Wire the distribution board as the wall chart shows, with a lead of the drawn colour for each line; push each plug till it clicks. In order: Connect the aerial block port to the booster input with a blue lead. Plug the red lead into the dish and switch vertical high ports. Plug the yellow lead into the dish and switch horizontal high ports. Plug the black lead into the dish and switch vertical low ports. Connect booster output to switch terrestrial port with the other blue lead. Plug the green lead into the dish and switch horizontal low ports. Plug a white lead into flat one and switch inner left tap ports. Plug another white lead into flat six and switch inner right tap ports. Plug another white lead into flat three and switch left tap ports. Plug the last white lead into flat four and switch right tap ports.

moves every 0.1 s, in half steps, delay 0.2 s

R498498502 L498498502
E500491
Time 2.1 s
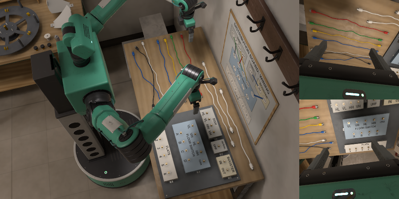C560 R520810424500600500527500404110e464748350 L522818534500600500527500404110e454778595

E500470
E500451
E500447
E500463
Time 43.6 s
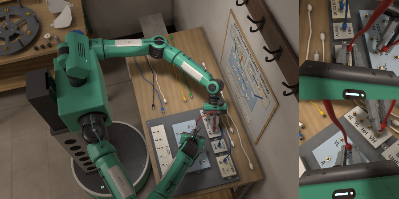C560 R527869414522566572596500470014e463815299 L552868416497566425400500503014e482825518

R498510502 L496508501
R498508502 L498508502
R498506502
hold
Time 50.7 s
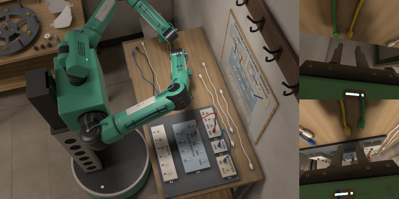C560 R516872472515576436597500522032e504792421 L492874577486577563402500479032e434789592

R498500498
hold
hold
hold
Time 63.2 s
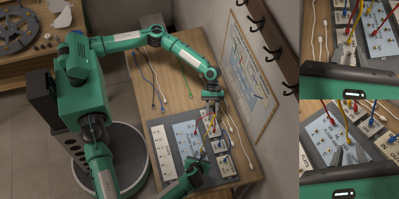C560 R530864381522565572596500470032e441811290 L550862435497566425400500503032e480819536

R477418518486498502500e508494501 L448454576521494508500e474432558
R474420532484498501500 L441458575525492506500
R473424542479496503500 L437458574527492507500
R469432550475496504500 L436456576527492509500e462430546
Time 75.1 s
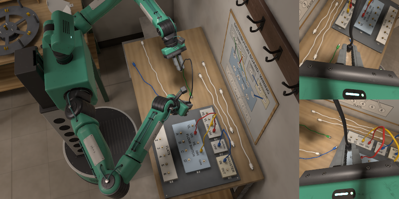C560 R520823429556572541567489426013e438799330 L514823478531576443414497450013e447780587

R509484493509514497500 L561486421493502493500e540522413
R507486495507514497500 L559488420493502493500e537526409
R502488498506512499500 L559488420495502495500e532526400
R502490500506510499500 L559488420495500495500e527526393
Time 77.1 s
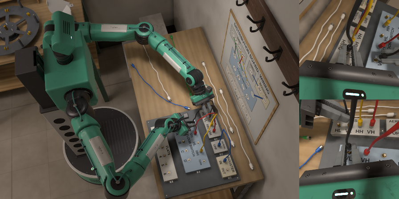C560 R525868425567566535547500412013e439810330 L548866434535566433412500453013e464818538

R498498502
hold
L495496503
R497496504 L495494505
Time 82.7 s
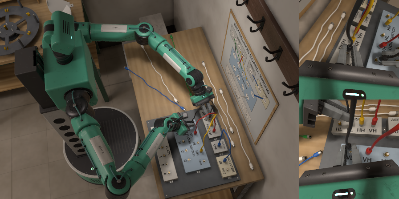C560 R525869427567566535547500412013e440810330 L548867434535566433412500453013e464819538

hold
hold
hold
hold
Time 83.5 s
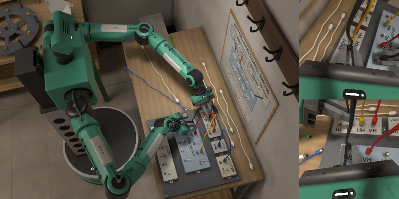C560 R525869426567566535547500412013e440810330 L548867434535566433412500453013e464819538

hold
hold
hold
hold
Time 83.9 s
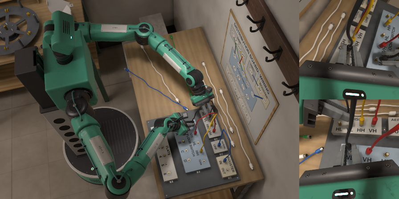C560 R525869426567566535547500412013e440810330 L548867434535566433412500453013e464819538

hold
hold
hold
hold
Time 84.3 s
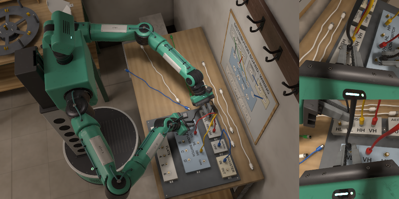C560 R525869427567566535547500412013e440810330 L548867434535566433412500453013e464819538

hold
hold
hold
hold
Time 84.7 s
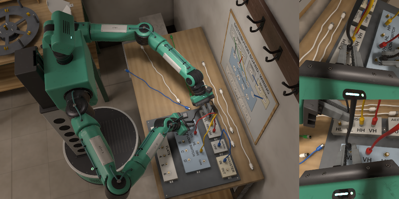C560 R525869427567566535547500412013e440810330 L548867434535566433412500453013e464819538

hold
hold
hold
hold
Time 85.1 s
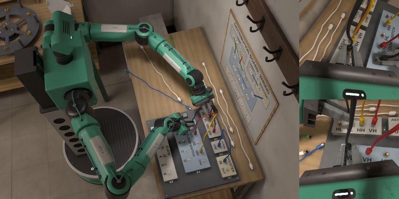C560 R525869427567566535547500412013e440810330 L548867434535566433412500453013e464819538

hold
hold
hold
L498498502
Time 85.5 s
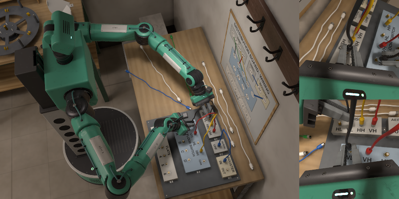C560 R525869427567566535547500412013e440810330 L548867434535566433412500453013e464819538

R498504500 L498502502
R498510500 L495508503
R498510502 L495510503
R498510502 L498512502
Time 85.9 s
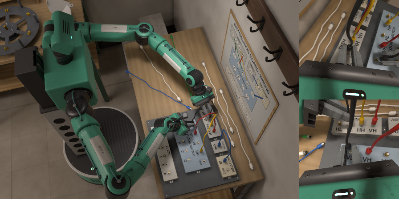C560 R525869426567566535547500412013e440810330 L548867434535566433412500453013e464819538

R498510502 L498510502
R498510502 L496508501
hold
L498504502
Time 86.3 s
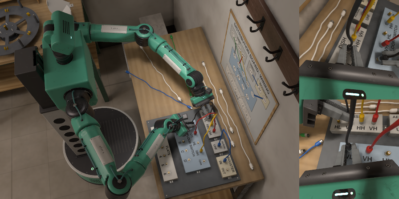C560 R524872426567566535547500412013e440811330 L548870434535565433412500453013e464821537

hold
hold
hold
hold
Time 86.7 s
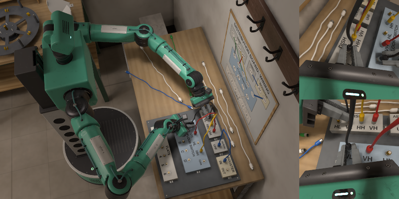C560 R524872426567565535547500412013e441811331 L548870434536565433412500453013e464822537

hold
hold
hold
L498508502
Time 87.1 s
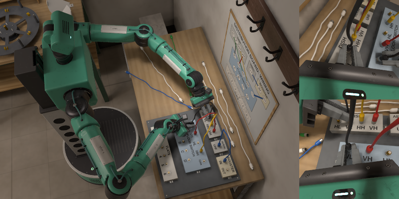C560 R524872426567565535547500412013e441811331 L548870434536565433412500453013e464822537

L498514502
R500508502 L498516502
R500514502 L498520502e498510489
R500518502 L498524502e498508489
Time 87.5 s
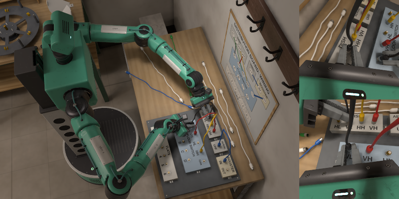C560 R524872426567565535547500412013e441811331 L548871434536565433412500453013e464822537

R500520502 L498526502e498512488
R500524502 L498520502e498510489
R500522502 L498518502e500508488
R500522502 L498510502e499502492
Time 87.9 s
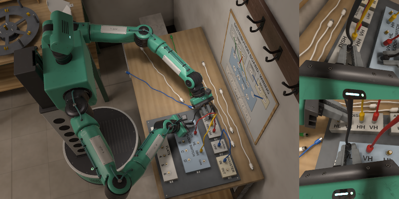C560 R524873426568565536547500412013e441811331 L548872434536564432412500453013e464823537

R500520502 L498500502e501494494
R500512502
R498504502 L498498502
R498502502
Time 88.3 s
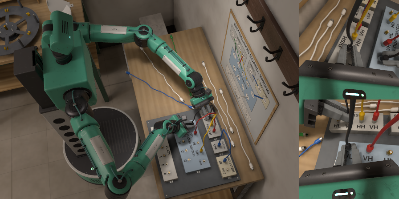C560 R524874426568564536547500412013e441812331 L548872434536565433412500453013e464822537

hold
hold
hold
hold
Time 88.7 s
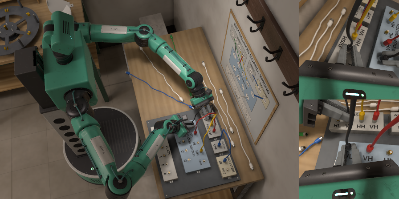C560 R524874426567565536547500412013e441812331 L548872434535565433412500453013e464822537

hold
hold
hold
hold
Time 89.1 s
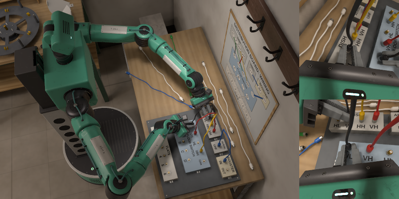C560 R524874426567565536547500412013e441812331 L548872434535565433412500453013e464822537

hold
hold
hold
hold
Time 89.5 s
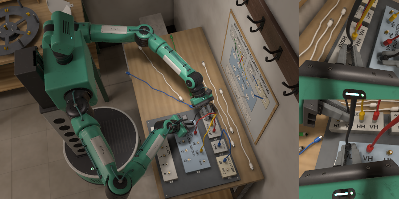C560 R524874426567565536547500412013e441811331 L548872434535565433412500453013e464822537

hold
hold
hold
hold
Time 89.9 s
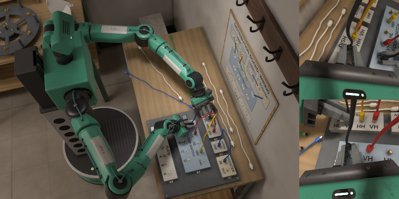C560 R524874426567565536547500412013e441811331 L548872434535565433412500453013e464822537

hold
hold
hold
hold
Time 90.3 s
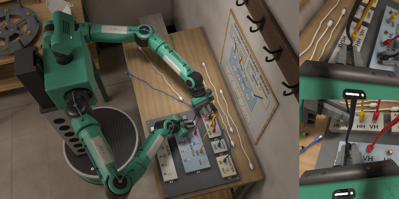C560 R524874426567565536547500412013e441811331 L548872434535565433412500453013e464822537

hold
hold
hold
hold
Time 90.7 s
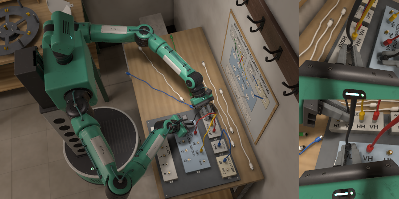C560 R524874426567565536547500412013e441811331 L548872434535565433412500453013e464822537

hold
hold
hold
hold
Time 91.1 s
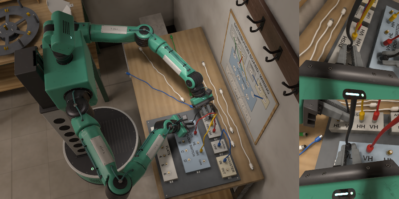C560 R524874426567565536547500412013e441811331 L548872434535565433412500453013e464822537

hold
hold
hold
hold
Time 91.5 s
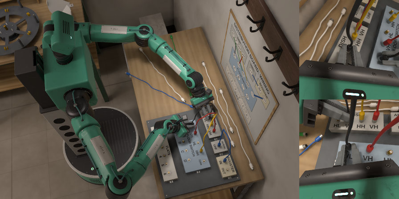C560 R524874426567565535547500412013e441811331 L548872434535566433412500453013e464822537

hold
hold
hold
hold
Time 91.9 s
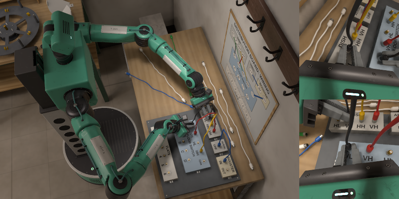C560 R524874426567565535547500412013e441811331 L548872434535566433412500453013e464822537

hold
hold
hold
hold
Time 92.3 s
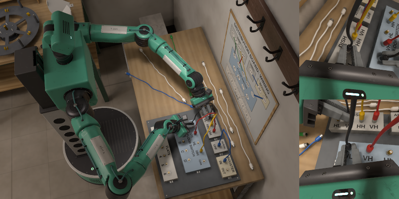C560 R524874426567565535547500412013e441811331 L548872434535566433412500453013e464822537

hold
hold
hold
hold
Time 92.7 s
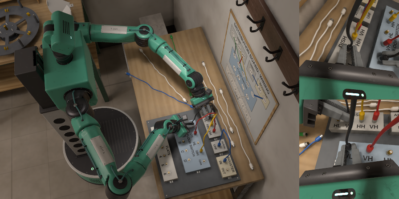C560 R524874426567565535547500412013e441811331 L548872434535566433412500453013e464822537

hold
hold
hold
hold
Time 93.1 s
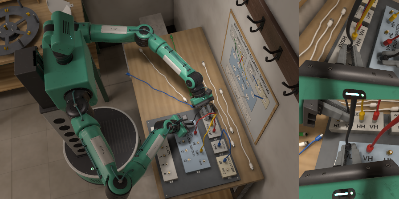C560 R524874426567565535547500412013e441811331 L548872434535566433412500453013e464822537

hold
hold
hold
hold
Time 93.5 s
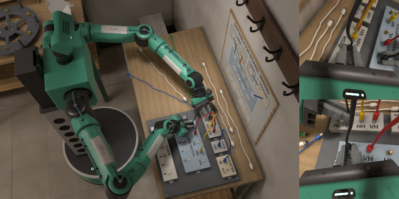C560 R524874426567565535547500412013e441811331 L548872434535566433412500453013e464822537

hold
hold
hold
R498498502500500500500
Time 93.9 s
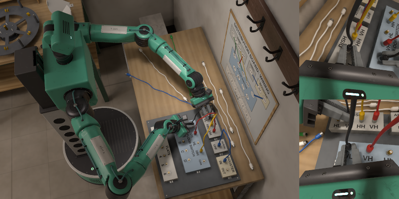C560 R524874426567565535547500412013e441811331 L548872434535566433412500453013e464822537

hold
hold
hold
hold
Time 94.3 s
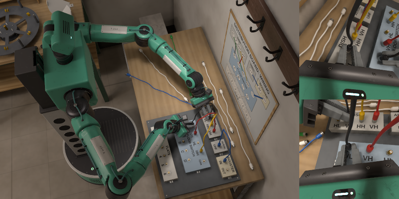C560 R524874426567565536547500412013e441812331 L548872434535566433412500453013e464822537

R498498502500500500519 L498498502500500498519
hold
L496498501
hold
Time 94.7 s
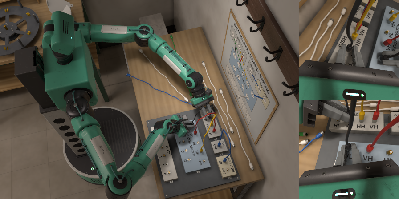C560 R524874426567565536547500412017e441812331 L548872434536565433412500453028e464822537

R490490498 L493492505
R479478493 L490482513
R466462484 L486474522
R455446479 L484470526
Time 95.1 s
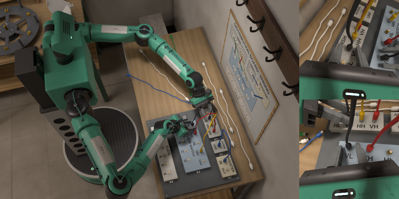C560 R524873426567565536547500412032e440811330 L548872435536565433412500453032e464821538

R451434478498500502500 L481466529
R454426482496498501500 L480462533
R467416491494494501500 L478458537502500502500
R484406501490490500500e488496496 L474454538503500505500e496458540
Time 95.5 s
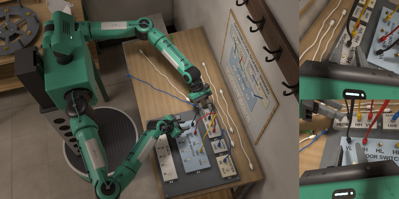C560 R515862421567566535547500412032e428811325 L545866440536565433412501453032e464816546

R496402510486488500500e515482506 L468456537505500505500e492452539
R504402515486486500500 L464460537507498507500e493452533
R505410517484486499500 L460464536511496510500
R503428517482484501500 L456470533513496510500
